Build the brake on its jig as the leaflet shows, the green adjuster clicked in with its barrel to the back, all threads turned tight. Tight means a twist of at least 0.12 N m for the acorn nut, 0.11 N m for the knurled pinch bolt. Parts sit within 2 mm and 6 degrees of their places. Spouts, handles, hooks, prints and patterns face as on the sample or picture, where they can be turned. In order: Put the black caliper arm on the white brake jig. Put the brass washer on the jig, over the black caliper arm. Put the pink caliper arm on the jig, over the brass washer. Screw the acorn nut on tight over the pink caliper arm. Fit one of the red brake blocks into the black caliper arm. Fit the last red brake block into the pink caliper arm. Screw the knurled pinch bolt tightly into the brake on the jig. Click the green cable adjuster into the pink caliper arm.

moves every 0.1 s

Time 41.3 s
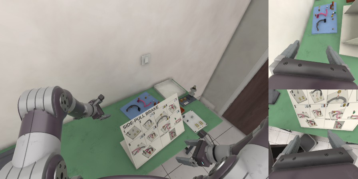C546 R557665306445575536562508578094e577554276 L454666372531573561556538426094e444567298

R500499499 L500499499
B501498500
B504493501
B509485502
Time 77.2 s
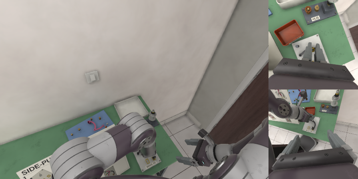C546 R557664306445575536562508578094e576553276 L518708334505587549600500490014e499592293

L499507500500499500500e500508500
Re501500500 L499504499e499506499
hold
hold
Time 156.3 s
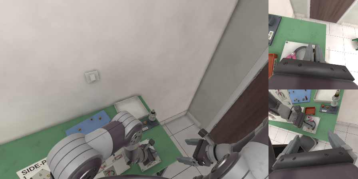C546 R557663307445575536562508578094e577552277 L533707319564571530541501409011e492597299

L501502501
L501502500
L501502499
hold
L501502498
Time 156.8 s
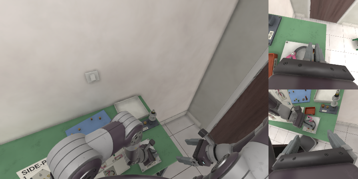C546 R557663306445575536562508578094e577552277 L533707319563572530541502409011e493597298

hold
L500502497
L499502497
hold
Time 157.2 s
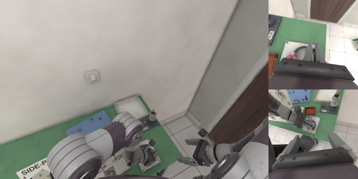C546 R557663306445575536562508578094e577552276 L533707318563571530541502409011e493597298

L498502496
L497502497
L496502498
hold
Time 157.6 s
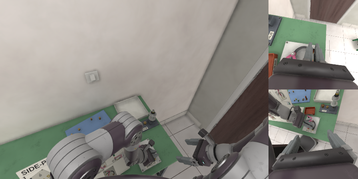C546 R557664306445575536562508578094e577552276 L533707318564571530541502409011e492597298

L496503498
L496503499
L495503500
L496503501
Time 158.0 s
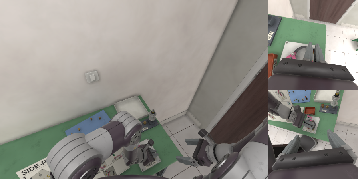C546 R556663306445575536562508578094e577552277 L532707319564570530541501409011e492597299

L496503502
L497503502
L498503503
hold
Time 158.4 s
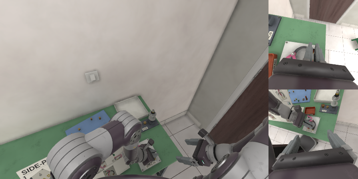C545 R556663307445575536562508578094e577552277 L532707319564571529541501409011e492597300

L499502504
L500502504
L501502503
L502502503
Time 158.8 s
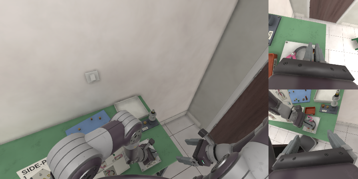C545 R557663307445575536562508578094e577552277 L533707319564572529541501409011e492597300

hold
L503502502
L504502501
L504501501
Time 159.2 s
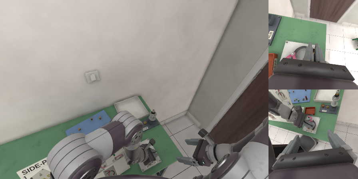C546 R557663307445575536562508578094e577552277 L533707319563572529541501409011e493596299

L504501500
L504501498
hold
L504501497
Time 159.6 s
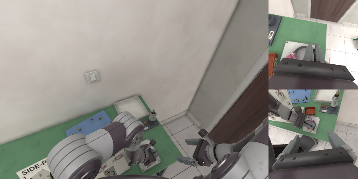C546 R557663306445575536562508578094e577552276 L534707318562572530542502409011e494596297

L502501497499500499500
L500502498499499499500
L499502499499498499500
L498502500499498499500
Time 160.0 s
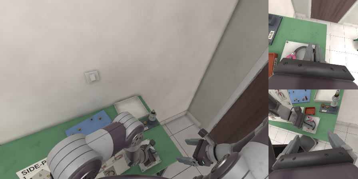C546 R557663306445575536562508578094e577552277 L533707319562572531543502410011e494597297

L497502500
L497502501
hold
hold
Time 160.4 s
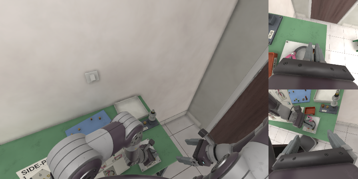C546 R556663307445575536562508578094e577552277 L533707319563571531543501410011e493597298

L497502500
hold
L496503500
L495503500
L494503500
L493503500
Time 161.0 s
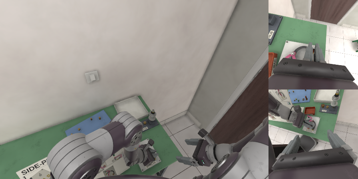C546 R556663307445575536562508578094e576552277 L532707319564570531543501410011e492597299

hold
hold
L496503499500500501500
L497503499499500500500
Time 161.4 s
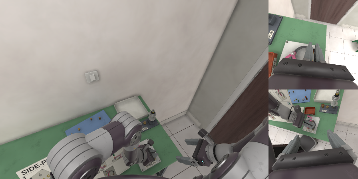C546 R556663307445575536562508578094e576552277 L532707319564570531543501410011e492598299

L498504498499500499500
L497503499
L496502500
L496501501
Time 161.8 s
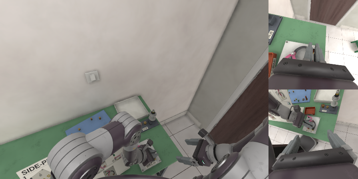C546 R557664306445575536562508578094e577552277 L532707319566569531543499410011e492598299

hold
L495501502
L495502503
L495502504
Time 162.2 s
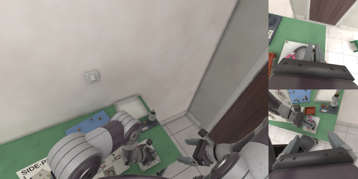C546 R556663307445575536562508578094e576552277 L532707319566569530542498409011e491598300

hold
L497503502501500502500
L498503501
L500503500501501501500
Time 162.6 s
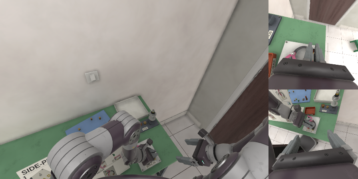C546 R556663307445575536562508578094e577552277 L532707319566569529542498409011e491598300

L500503498
L501502498
hold
hold
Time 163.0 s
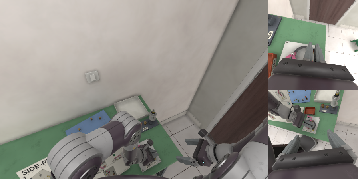C546 R557663306445575536562508578094e577552277 L533707319566569530541500409011e492598299

L500502498500499500500
L500502499
L501503500
L501502501
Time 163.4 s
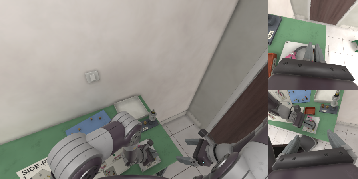C546 R557663306445575536562508578094e577552277 L533707319565569531542500409011e492598299

L502502501499500500500
L502502502
L503502502
L504502503
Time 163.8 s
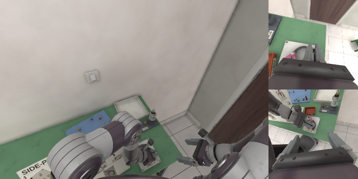C546 R557663307445575536562508578094e577552277 L533707319565570530542499409011e492598299

L505502504
L506501504
L506501503
L506501503
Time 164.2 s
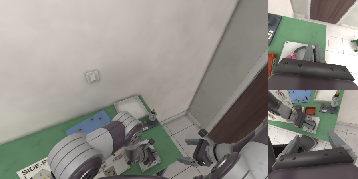C546 R557663307445575536562508578094e578552277 L534707319564571530543499410011e493597299

hold
L504501502
L502501501501499498500
L500501501
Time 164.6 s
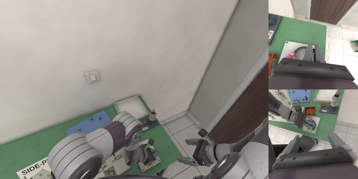C546 R557663306445575536562508578094e577552277 L533707319565570531543499410011e493598299

L499501500500499499500
L498501500
L498502500
L497502499
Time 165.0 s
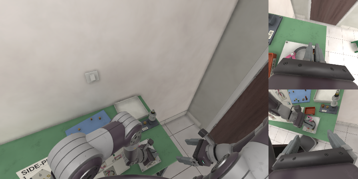C546 R557663306445575536562508578094e577552277 L533707319565569531544499410011e492598299

hold
L498502499
L499503499500500501500
L499503498
L500502497
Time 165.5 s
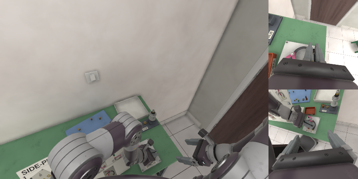C546 R557663306445575536562508578094e577552277 L533707319565569531544499410011e493598299

hold
L501503496
L501503495
L501502494
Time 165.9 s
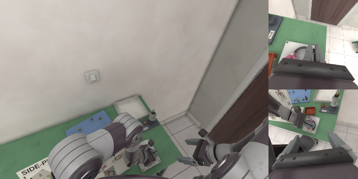C546 R557663306445575536562508578094e577552276 L533707319565569532544501410011e493598298

L502502493
L501503494
L500503496498500499500
L499502498498499499500
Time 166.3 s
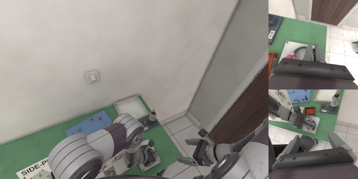C546 R557663306445575536562508578094e577552276 L533707318565569533545501411011e494598297

L498502499498498500500
L497503500498498500500
L497503501
L497502501
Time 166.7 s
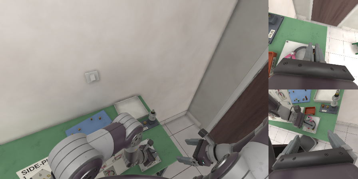C546 R557663307445575536562508578094e577552277 L533707320565569533546499411011e493598298

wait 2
L497503500
L497503499
hold
L496502498
L495503497
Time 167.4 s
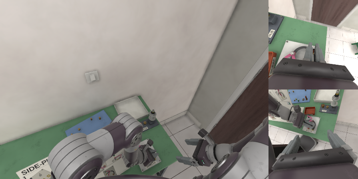C546 R556664306445575536562508578094e577552277 L533707319565568533546499411011e492598298

hold
L494503496
L492503496
L492503495
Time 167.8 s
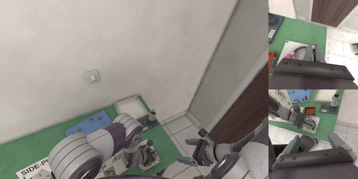C546 R556664306445575536562508578094e576552277 L532707319566567534546499411011e492599298

L491503495
L493504495
L495504496
hold
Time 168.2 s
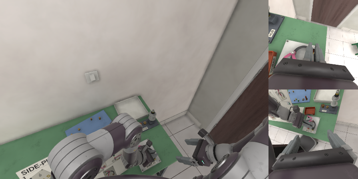C546 R556664306445575536562508578094e576552277 L532707319566567534547499411011e492599298

L496504497
L497504498
L497503498
hold
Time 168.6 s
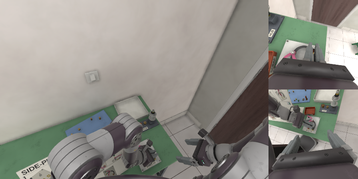C546 R556663306445575536562508578094e577552277 L532707319565568534547499412011e492599298

L498503498
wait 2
L499503499
hold
L498503499
L497503499
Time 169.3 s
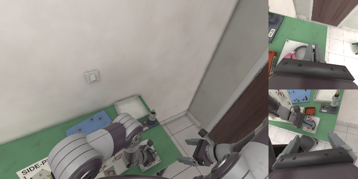C546 R557663306445575536562508578094e577552277 L532707319564569534547499412011e493598298

hold
L496502500
L495502501
hold
